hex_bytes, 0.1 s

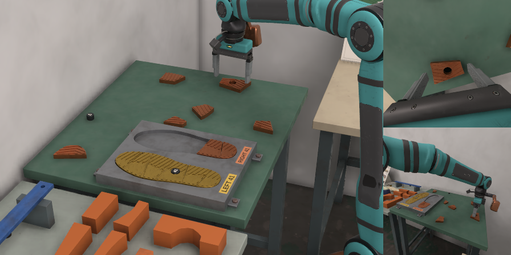R 115 891 1759, 0 100 0, -89 0 46, 94. Camera 930, 0 52 85, 100 1 0

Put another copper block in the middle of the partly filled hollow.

8007FF829800800800250
